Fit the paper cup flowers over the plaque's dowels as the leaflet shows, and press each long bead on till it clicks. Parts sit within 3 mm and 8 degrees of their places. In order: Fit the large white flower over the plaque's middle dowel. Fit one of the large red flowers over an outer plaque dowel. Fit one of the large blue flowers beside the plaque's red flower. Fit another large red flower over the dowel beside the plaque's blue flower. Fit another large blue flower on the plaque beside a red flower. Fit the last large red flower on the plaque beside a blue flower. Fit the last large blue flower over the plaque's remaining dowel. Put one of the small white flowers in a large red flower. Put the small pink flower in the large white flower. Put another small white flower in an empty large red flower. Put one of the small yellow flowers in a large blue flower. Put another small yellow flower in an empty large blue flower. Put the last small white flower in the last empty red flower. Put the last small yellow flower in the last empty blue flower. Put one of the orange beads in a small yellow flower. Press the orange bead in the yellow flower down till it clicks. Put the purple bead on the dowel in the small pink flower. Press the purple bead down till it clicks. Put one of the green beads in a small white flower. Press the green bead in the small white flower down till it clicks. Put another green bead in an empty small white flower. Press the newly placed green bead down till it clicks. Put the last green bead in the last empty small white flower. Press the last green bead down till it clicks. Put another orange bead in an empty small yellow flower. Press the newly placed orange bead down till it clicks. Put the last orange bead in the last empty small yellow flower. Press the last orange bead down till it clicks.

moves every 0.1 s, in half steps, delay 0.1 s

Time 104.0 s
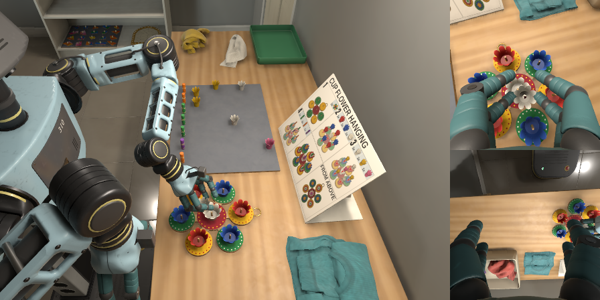C549 R465629299500600500497500600112t519434631i519566631m481566631r481434631e412605254 L493688363562577484474501403026t519521631i519479631m481479631r481521631e456625448

L480534408498500499500
L485536435
L489528461
Lr500497500
hold
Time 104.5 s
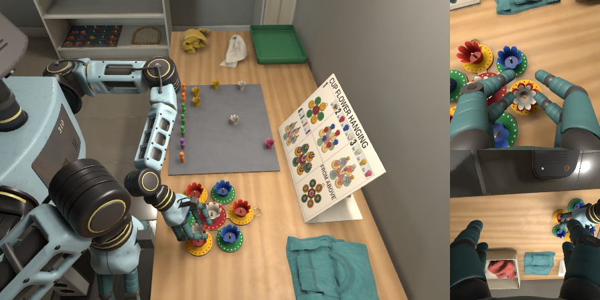C549 R465629299500600500497500600112t519434631i519566631m481566631r481434631e412605254 L489695347562577484474500403026t519521631i519479631m481479630r481521630e459630430

Lm500504500
hold
hold
hold
hold
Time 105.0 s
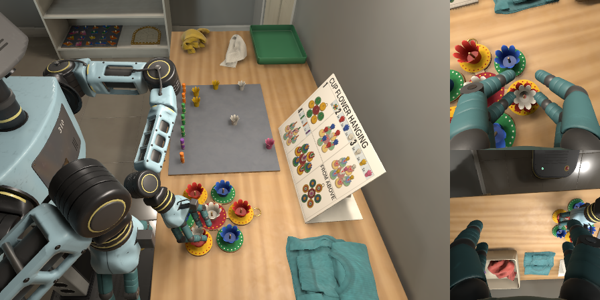C549 R465629299500600500497500600112t519434631i519566631m481566631r481434631e412605254 L489695347562576483474500403026t519521631i519479631m481479631r481521631e459630429

L499498504
L498498506
hold
hold
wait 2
L499508502
